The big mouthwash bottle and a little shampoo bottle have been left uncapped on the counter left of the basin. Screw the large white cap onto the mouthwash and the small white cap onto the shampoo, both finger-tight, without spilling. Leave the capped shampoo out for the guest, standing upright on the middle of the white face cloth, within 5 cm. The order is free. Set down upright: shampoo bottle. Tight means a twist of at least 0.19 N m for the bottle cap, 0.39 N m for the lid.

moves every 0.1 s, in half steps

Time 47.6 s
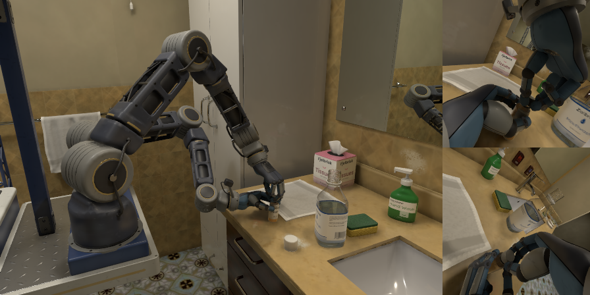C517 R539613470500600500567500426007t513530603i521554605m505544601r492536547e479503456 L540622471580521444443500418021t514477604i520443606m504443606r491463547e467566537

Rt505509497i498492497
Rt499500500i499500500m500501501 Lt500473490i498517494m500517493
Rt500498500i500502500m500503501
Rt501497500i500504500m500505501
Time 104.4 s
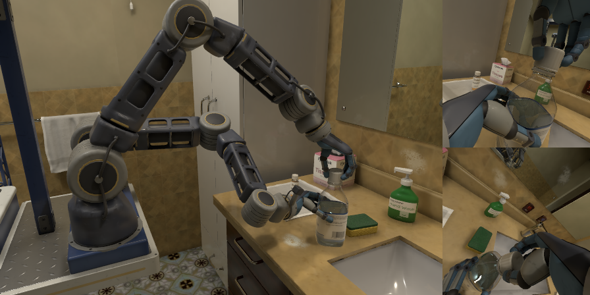C517 R575582441500600500599500485029t507518604i518557605m504561606r489553602e483490427 L572610443591539486480512403064t512504605i518427605m504428606r489429603e494563492

R497502497500512500500 L499500498
R496502495500526500500t515537484
R497502497500526500500
R497502497500516500500
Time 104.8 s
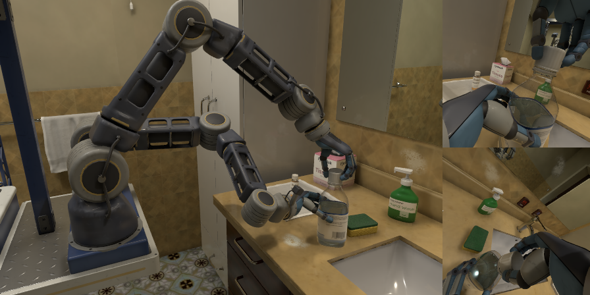C517 R575582441501600500596499473029t507517604i518557605m504561606r490553602e482490431 L572610443591539485480511403063t511504605i518428605m504428606r489430603e494563492

Rt515538484
hold
Rt516537485i499482494m500486495 Lt502483502i499512499r500503500
Rt508519496i499491498m500493498r500498499 Lt501492502i500506500m500502500r500501500
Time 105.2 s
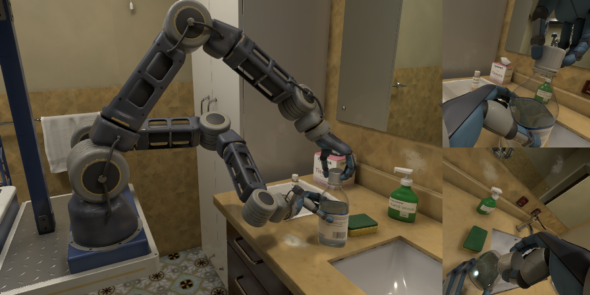C517 R575582441501600500596499472029t508517604i518558605m504561606r490552602e482491432 L572610443591539485480511403064t512504605i518428605m504428606r489431603e494563492

Rt499500500i499500500m500500501r500501500 Lt500501500i500499500m500499500r500499500
Rt499498500i500502500m500502500r500503500 Lt500502500i500497500m500498500r500497500
Rt500496500i500504500m500504500r500505500 Lt500503499i500496500m500496500r500494500
Rt503489499i500512500m500511499r500515500 Lt500509496i500484498m500483499r500481500
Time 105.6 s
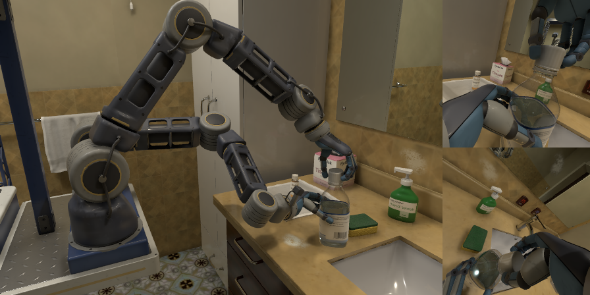C517 R575583441501600500596500471037t507514604i518561605m504564606r489557602e482491432 L572610443591539486480511403072t512507604i518423606m504423606r489426603e494564491

Rt505488500i499517500m500514499 L498498501500498500500t501520490i500475492m500472493r500472494
Rt504493500i499516499m500509499r500512500 Lt502516491i499481492m500479493
Rt503498500m500501499r500508500 Lt500506497i499491495m500490495
Rt502501500i500499500m500498500r500505500 Lt500498500
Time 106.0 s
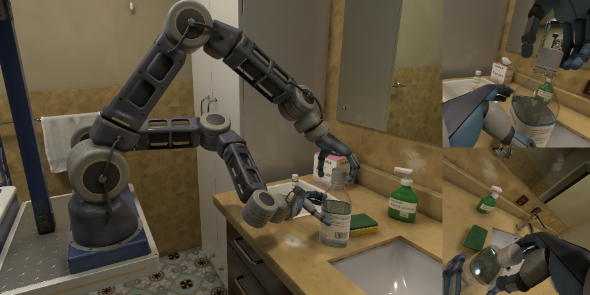C517 R575583441500600500596500471059t511505604i517579604m504574605r489572602e482491432 L572610443591539487481511403081t513523597i518401598m504400600r489400597e494564491

Ri500495501 Lt500498502
Ri500494501 Lt500499501
hold
R497482499
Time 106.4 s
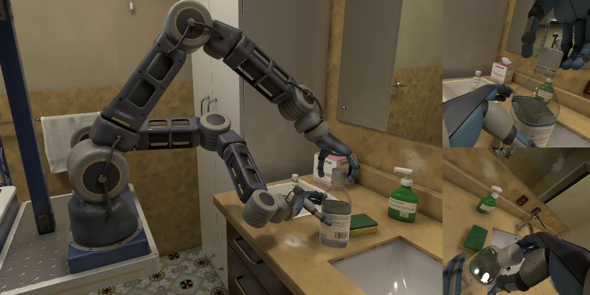C517 R575583441500600500596500471055t512505604i517573605m504573605r489573602e482491432 L572610443591539487481511403081t513521598i517401598m504400600r489400597e494564491

R497460499
R488446498500492500500 L496496500
R474446495498482501500 L489496500e497506510
R461454490500474500500 L477496503
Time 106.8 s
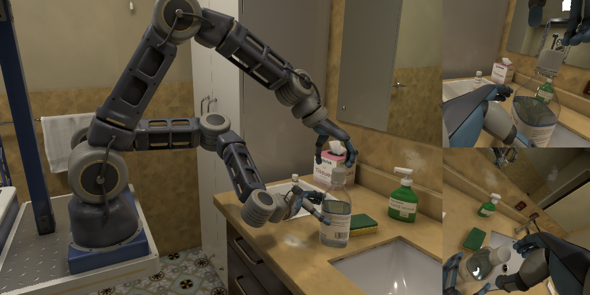C517 R571572440500600500598500479055t512505604i517573605m504573605r489573602e477486427 L570610443591539487481511403081t512521598i517401598m504400600r489400597e494564492

R452470489500468500500 L463496504
R452480489500466500500 L447492507
R452484489501466502500 L431492511
R457484489500470500500 L419486514
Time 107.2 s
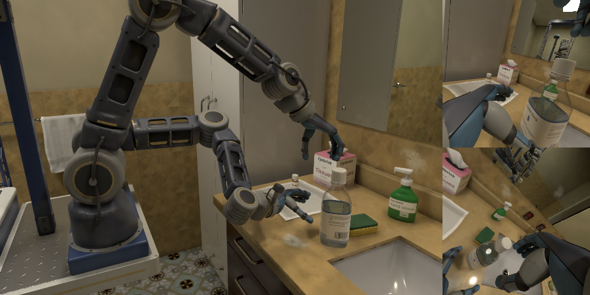C517 R561568437500600500600500504055t512505604i517573605m504573605r489573602e469480416 L558609445591539487481511403081t512521598i517401598m504400600r489400597e493563496

R465486493500476500500 L414476516
R477492496500484500500 L414468516
L416462517e492452516
R496498500500498500500 L426466515e496416491
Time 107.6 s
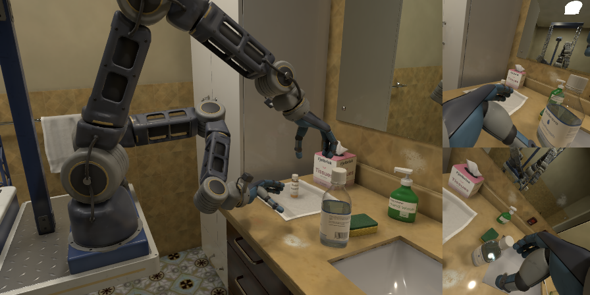C517 R558566437500600500599500514055t512505604i517573605m504573605r489573602e465478411 L540602449591539486481511403081t512521598i517401598m504400600r489400597e490556502

L440472512e497406477
L462482507e497436476
L484490502
hold
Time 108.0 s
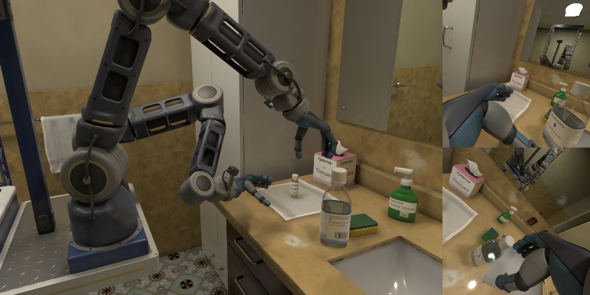C517 R558567437500600500599500514055t512505604i517573605m504573605r489573602e465478411 L533599450591539487481511403081t512521598i517401598m504400600r489400597e490542498

hold
L500498500
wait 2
R499498498
hold
R497498499
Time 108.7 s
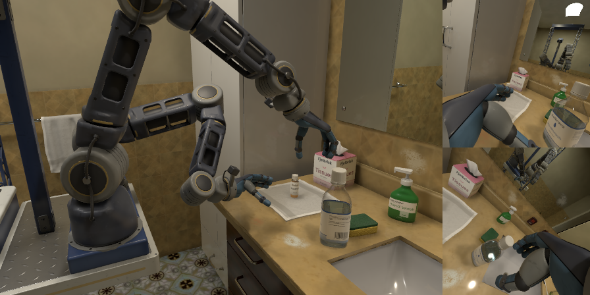C517 R558567437500600500599500514055t512505604i517573605m504573605r489573602e465478411 L533599450591539487481511403081t512521598i517401598m504400600r489400597e490542498

hold
hold
hold
hold
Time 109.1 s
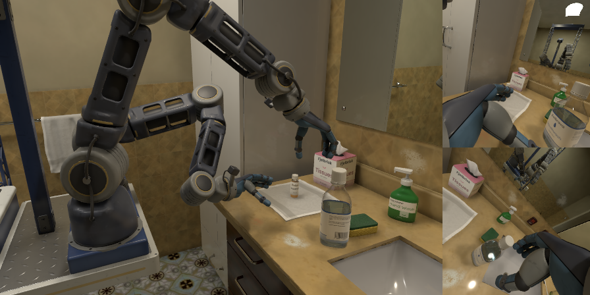C517 R558567437500600500599500514055t512505604i517573605m504573605r489573602e465478411 L533599450591539487481511403081t512521598i517401598m504400600r489400597e490542498

hold
hold
hold
hold
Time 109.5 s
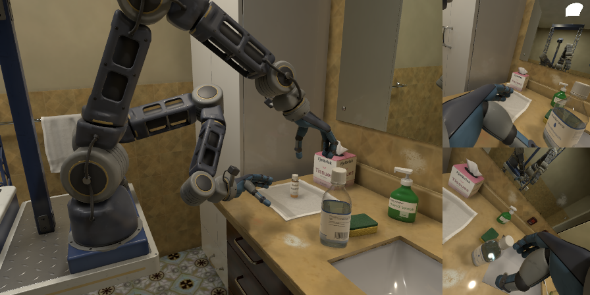C517 R558567437500600500599500514055t512505604i517573605m504573605r489573602e465478411 L533599450591539487481511403081t512521598i517401598m504400600r489400597e490542498

done
